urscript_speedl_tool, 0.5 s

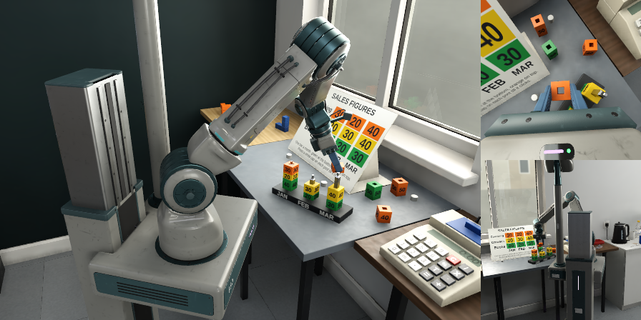R 306 524 1062, 46 89 -3, -7 1 -100, 35. Base. Camera 1414, 0 43 90, 100 0 0

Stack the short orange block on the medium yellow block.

speedl(in_tool([-0.021, 0.007, -0.062, 0.32, -0.02, -0.62]), a=5)
rq_move(253)
set_base([0.000, 0.000, 0.000])
